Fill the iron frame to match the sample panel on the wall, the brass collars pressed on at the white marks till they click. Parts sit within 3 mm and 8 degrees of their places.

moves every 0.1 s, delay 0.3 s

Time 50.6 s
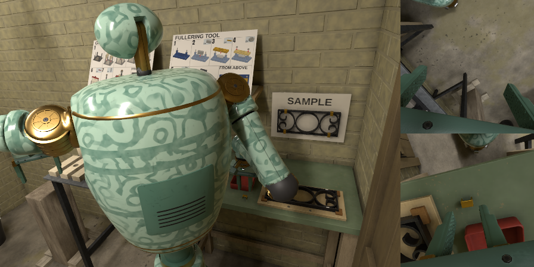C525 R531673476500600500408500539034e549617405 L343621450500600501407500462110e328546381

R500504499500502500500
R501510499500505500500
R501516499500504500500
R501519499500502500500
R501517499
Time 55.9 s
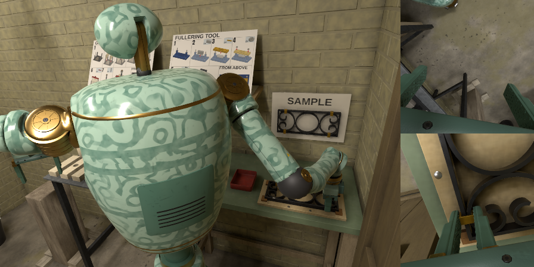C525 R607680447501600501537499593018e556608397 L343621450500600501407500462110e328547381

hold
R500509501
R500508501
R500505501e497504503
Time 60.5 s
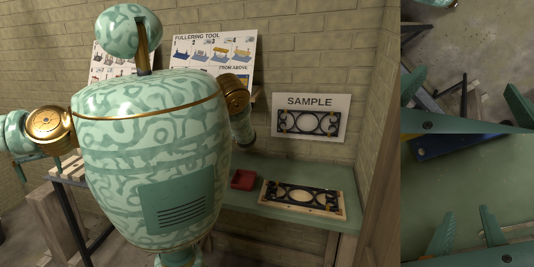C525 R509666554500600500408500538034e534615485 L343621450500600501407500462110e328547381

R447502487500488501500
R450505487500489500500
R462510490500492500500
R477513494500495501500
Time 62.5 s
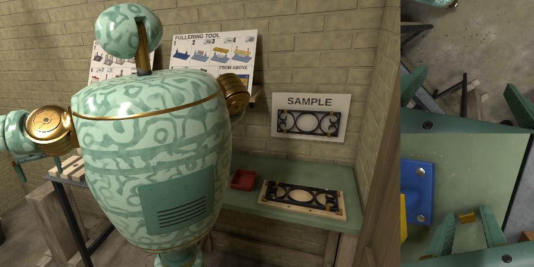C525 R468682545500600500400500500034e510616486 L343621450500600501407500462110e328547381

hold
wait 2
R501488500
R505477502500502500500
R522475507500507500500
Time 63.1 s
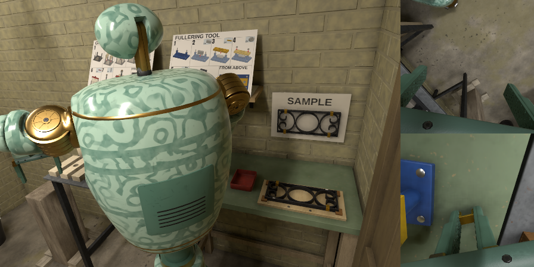C525 R468682544500600500400500500019e510616486 L343621450500600501407500462110e328547381

R538478511500512500500
R548486514500515500500
R553494516499517500500
R555498516500519500500
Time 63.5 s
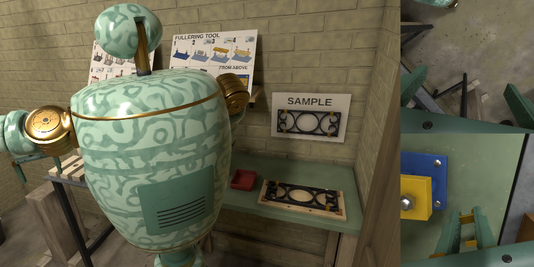C525 R474673547500600501400499507018e514617486 L343621450500600501407500462110e328547381

R555499513500520499500
R555500507500520499500
R555499499500521500500e531498492
R553499487501522500500
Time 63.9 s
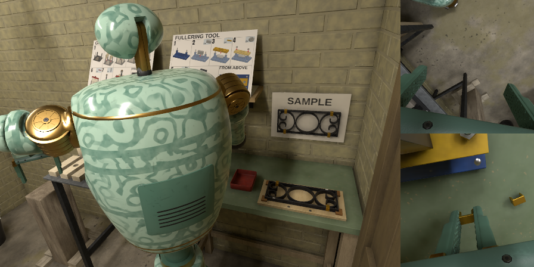C525 R500671554499600500407499538018e528615486 L343621450500600501407500462110e328547381

R548499475501523499500
R541499464500523499500
R533499456499523500500
R526500451499524500500
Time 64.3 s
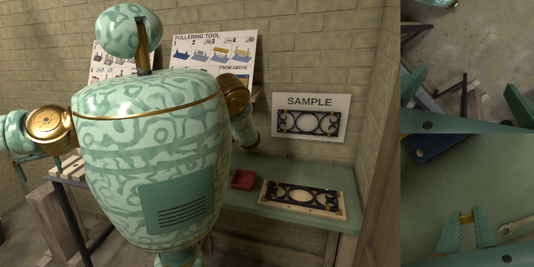C525 R520671552499600501422499563018e539615482 L343621450500600501407500462110e328547381

R522500448500524500500
R520500446500524500500
R518500446499523500500
R518500446499523500500
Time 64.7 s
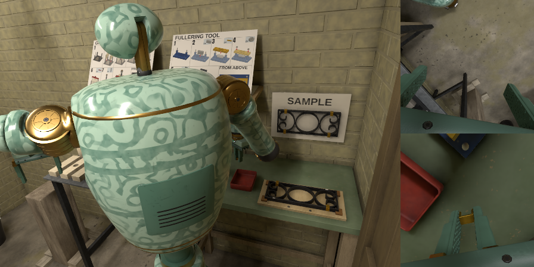C525 R536670530499600502454498589018e556620458 L343621450500600501407500462110e328547381

R518501446499522500500e505497445
R518501446499522500500e499495444
R518500446499521500500e496492444
R519500446500519500500
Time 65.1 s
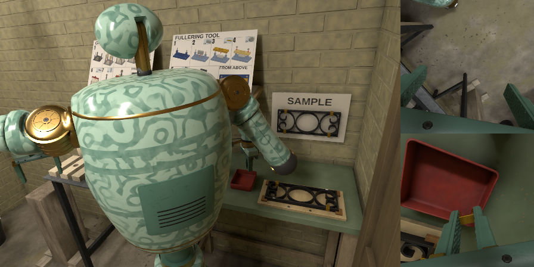C525 R544670509499600502484498599018e561619440 L343621450500600501407500462110e328547381

R519501446500518500500
R519502446499517499500
R518505450499515499500
R513509462500511500500
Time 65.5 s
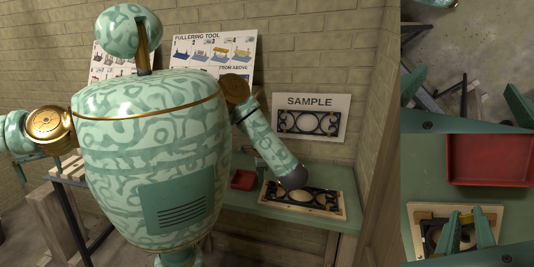C525 R554671483499600502518498598018e559613409 L343621450500600501407500462110e328547381

R508512476500508500500
R504509488
hold
hold
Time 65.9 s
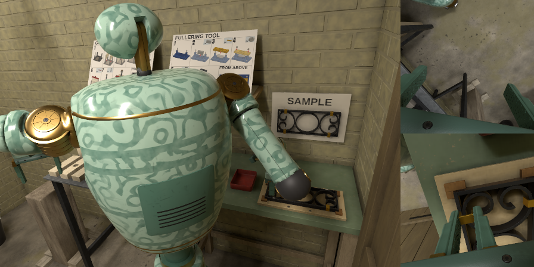C525 R560675466500600502536498593018e553608393 L343621449500600501407500462110e328547381

hold
hold
hold
R500500501
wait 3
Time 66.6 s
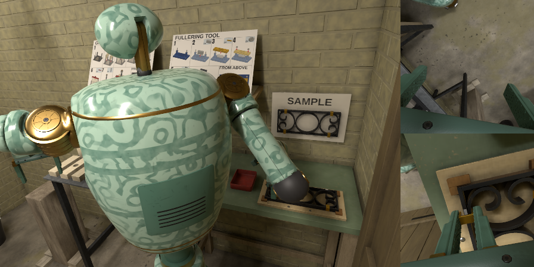C525 R560675466500600502536499593018e552608393 L343621450500600501407500462110e328547381

R500500500499500500500
R500501500499501499500
R500504500
R500507500
R500508500
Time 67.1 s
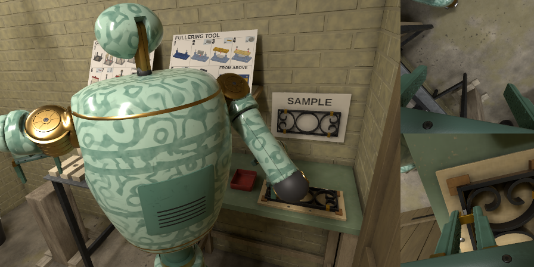C525 R560676466500600501536499593018e552608393 L343621450500600501407500462110e328547381

R500508500
R500506500
R500504499
hold
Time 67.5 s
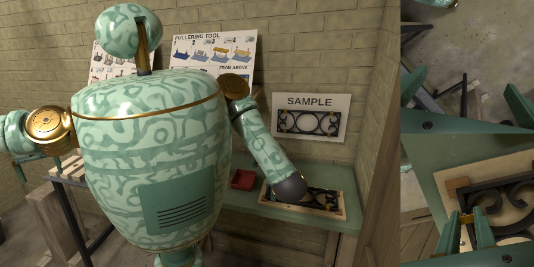C525 R560679466501600501537499593018e551609394 L343621450500600501407500462110e328547381

R500503500
hold
hold
R500505500
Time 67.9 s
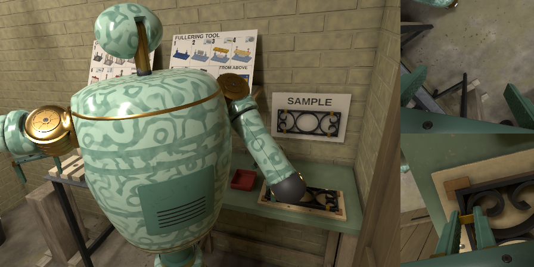C525 R560680466501600501537499593018e551610394 L343621450500600501407500462110e328547381

R500508500
R500509500
hold
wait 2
R500505500
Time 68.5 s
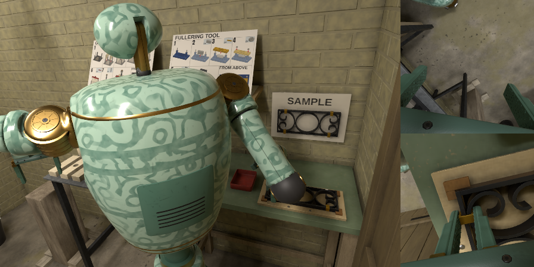C525 R560680466501600501537499593019e551610394 L343621449500600501407500462110e328547381

R499502500
R499501500
hold
hold
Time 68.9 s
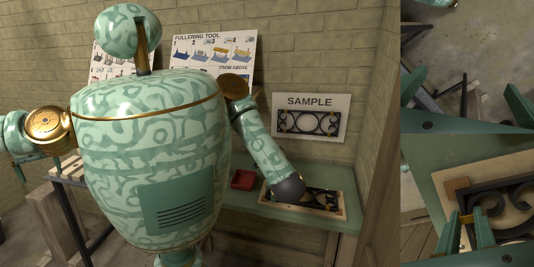C525 R560680466501600501537499593019e551610394 L343621449500600501407500462110e328547381

R499501500499500500510
R499501500499500500507
R500501500500500500500
hold
hold
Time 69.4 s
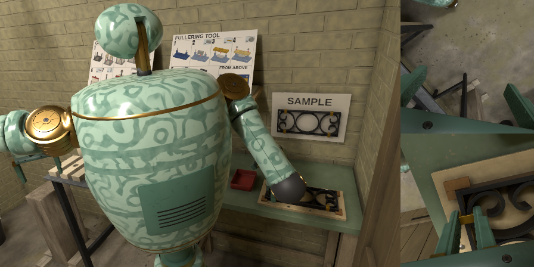C525 R560680466501600500537499593023e551610394 L343621450500600501407500462110e328547381

R500499500
hold
hold
hold
R500491500
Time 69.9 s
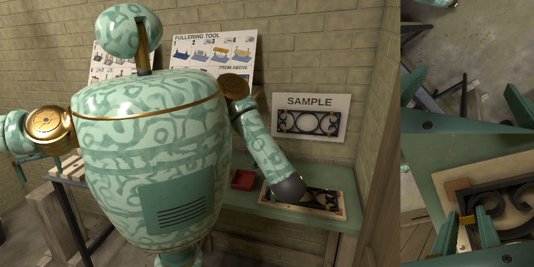C525 R560680466501600500537499593025e551610394 L343621450500600501407500462110e328547381

R500482502
R502479514500497500500
R503481529500492500500
R504488542499488499500e523510538
R504496550499486499500
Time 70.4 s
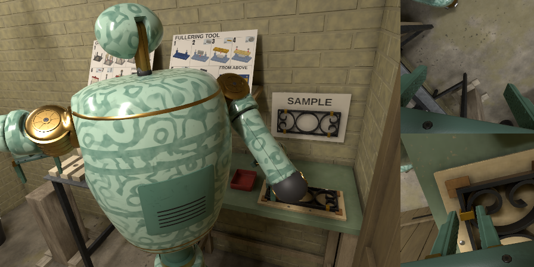C525 R560676466501600500537499593025e552609394 L343621450500600501407500462110e328547381

R503499553499484499500
R500500553500482499503
R494500552500481499500
R486499550500480499500e504507549
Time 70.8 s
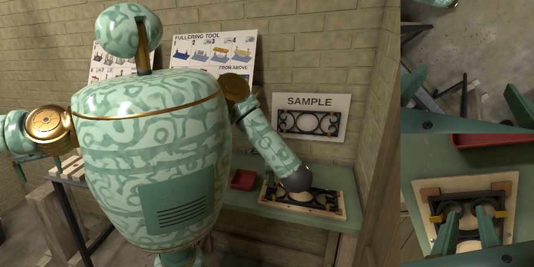C525 R561671486502600500517500598025e564613416 L343621450500600501407500462110e328546381

R477499547501479499500e497508546
R469500543501478499503e492507543
R464500538501478499500
R460500535501477499500
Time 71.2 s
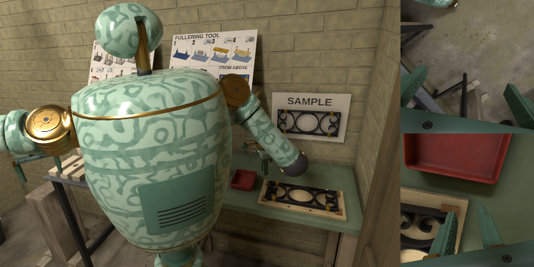C525 R557670509504600500488500599028e566616438 L343621450500600501407500462110e328547381

R456500532501477499500
R454500529501477499500
R453500528502477500500
R453500527502477500503
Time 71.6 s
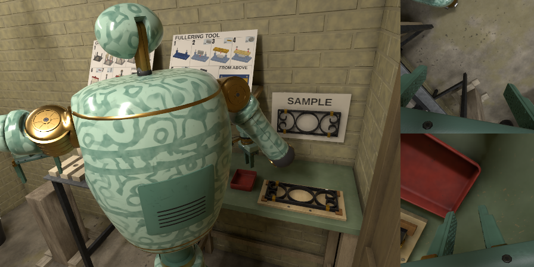C525 R543670523506600502458500591031e561617452 L343621450500600501407500462110e328547381

R453501527501478500500
R453501528501479500500
R452500528502479500500
R452500527502479500500
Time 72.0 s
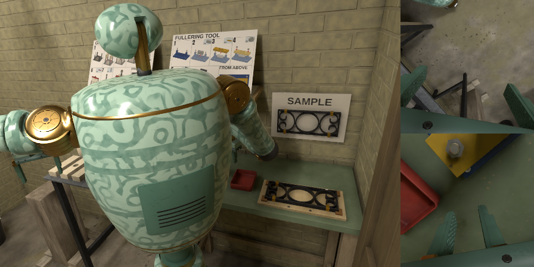C525 R520670537507600507427501568034e547619469 L343621450500600501407500462110e328547381

R452500527502481500500
R452500527502482501500
R452500527501483501500
R455501525501485501500
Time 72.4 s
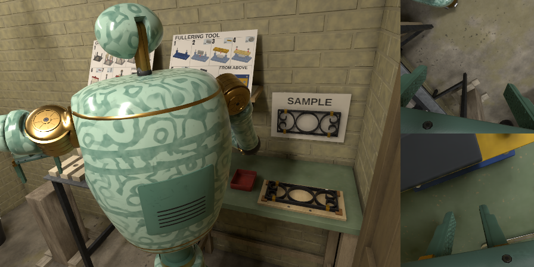C525 R499670549506599510409501542034e532617482 L343621450500600501407500462110e328547381

R464502520502489501500
R474502513502493500500
R486501506
hold
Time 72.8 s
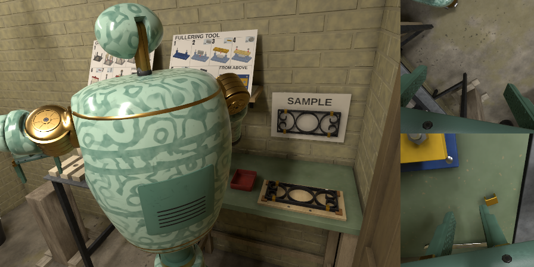C525 R480670561503599513402501519034e516611492 L343621450500600501407500462110e328547381

hold
R500500499500500501500
hold
R500501500
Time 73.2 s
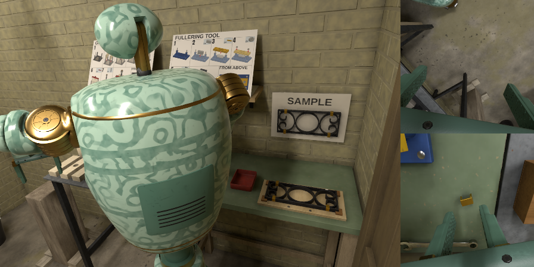C525 R475671563503599514401501515034e513609494 L343621450500600501407500462110e328547381

R499507499
R499513499500499501500
R500517499
R500518499
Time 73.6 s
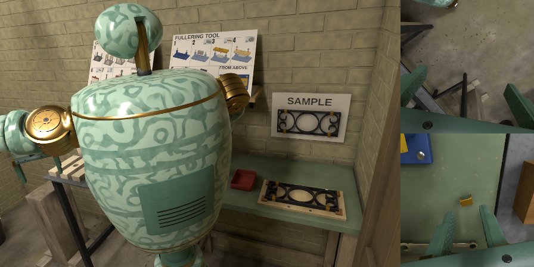C525 R475671563502599514401500515034e513609494 L343621450500600501407500462110e328547381

R499516499
R499512500
R500506500
hold
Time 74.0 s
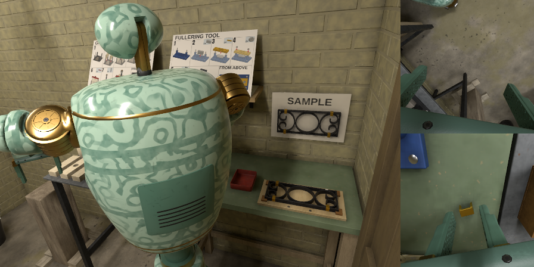C525 R475679563501599514401499514034e510609494 L343621450500600501407500462110e328547381

hold
R501499500500500500465
hold
hold
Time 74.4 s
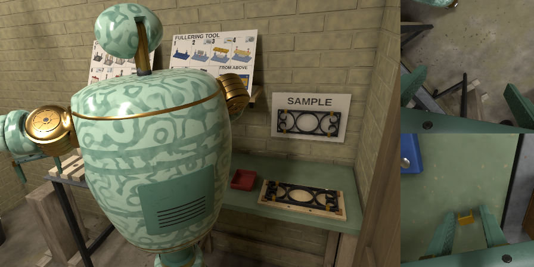C525 R475682563501599514401499514034e509609494 L343621450500600501407500462110e328547381

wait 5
R500500499
hold
hold
hold
R501489499
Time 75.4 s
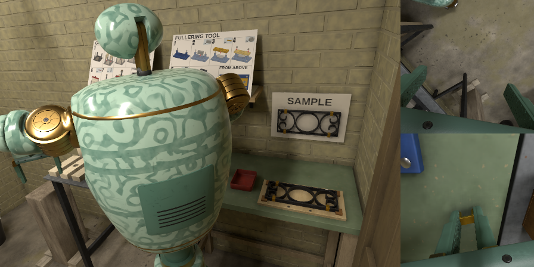C525 R475682563501599514401499514019e509609494 L343621450500600501407500462110e328547381

R504479497500501500500
R518476489500506500500
R531478480500510500500
R541486474499512500500
R545494471499513500500
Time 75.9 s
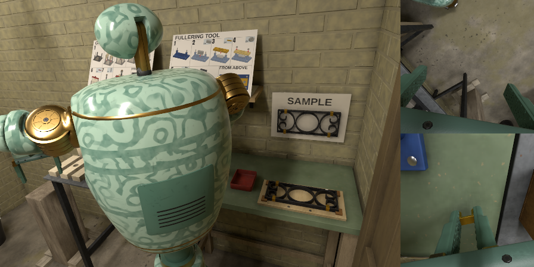C525 R475677562501599514401499514019e512610493 L343621450500600501407500462110e328547381

R546499470499514499500
R546500470499515499500
R546500470499516500500e537504471
R546500469499517500500e537500471
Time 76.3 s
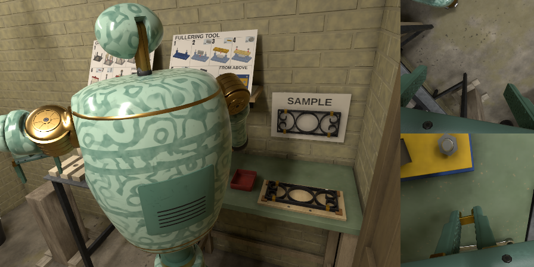C525 R492671552503599514405498531019e529618483 L343621450500600501407500462110e328547381

R546500469499518500500
R546500470499519499500
R546501470499519499500
R546501469499519500500
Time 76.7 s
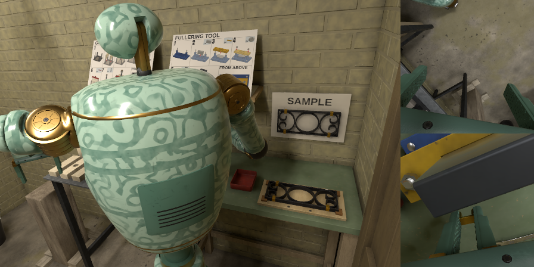C525 R512671540506599512415499553019e546620470 L343621450500600501407500462110e328547381

R546500469499519500500
R546500469499519500500
R546500470500520499500
R545500470500520499500
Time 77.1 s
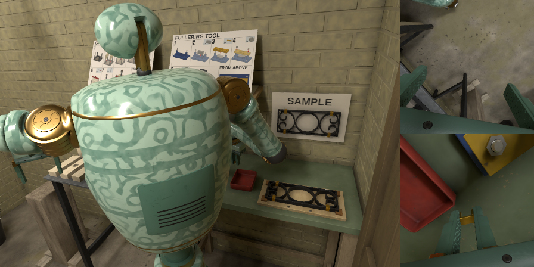C525 R535671525509599509436499577019e562616452 L343621450500600501407500462110e328546381

R545500470499519499500
R545500469499519500500e508492468
R545500469500519500500
R545500470500518499500
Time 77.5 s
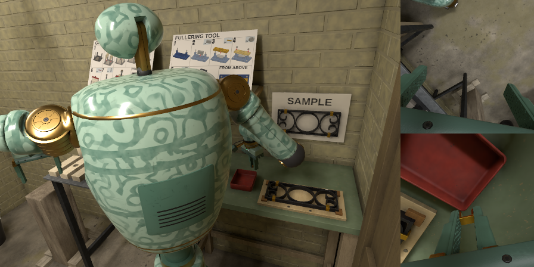C525 R555671512511599506462499592019e571611438 L343621450500600501407500462110e328547381

R544500470499518499500
R544500470499517499500
R545500470500516499500
R545499470500516499500
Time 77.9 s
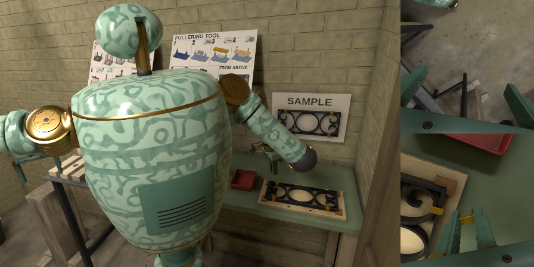C525 R573671501511599502486499599019e572609427 L343621450500600501407500462110e328547381

R544499469500515499500
R544500470500514499500
R543502471500513500500
R540505473500511500500
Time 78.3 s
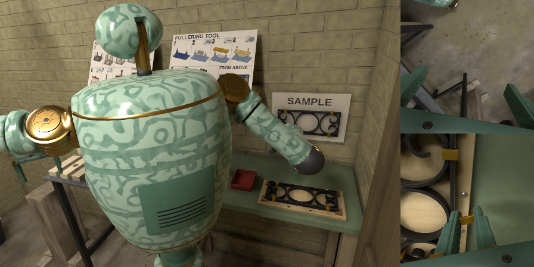C525 R593671488512599499512500599019e573605418 L343621450500600501407500462110e328547381

R530509479500508499500
R519512487499506499500
R509508495
hold
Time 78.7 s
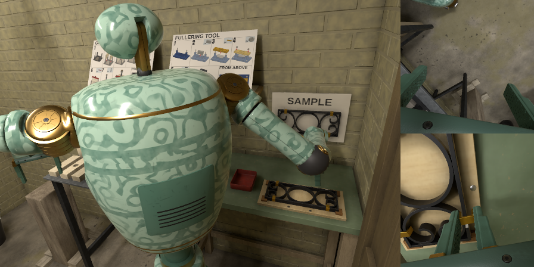C525 R612673476510599497531500595019e574602414 L343621450500600501407500462110e328547381

hold
hold
R500499498500500499500
R501499497500501498500
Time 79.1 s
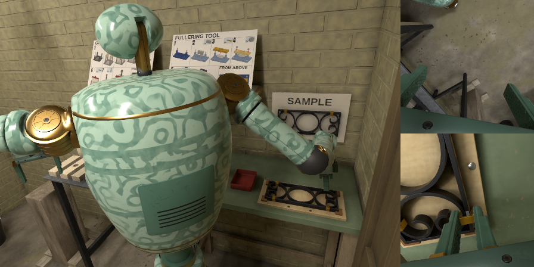C525 R617676473511599495536500593019e574603415 L343621450500600501407500462110e328547381

R501503498
R500507499
R500508500
R500507500
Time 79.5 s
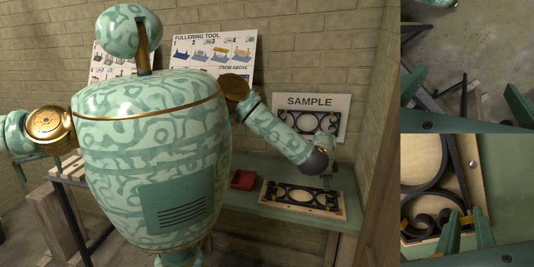C525 R617676472513599495537500593019e574603414 L343621450500600501407500462110e328547381

R500506500
R499505500
hold
hold
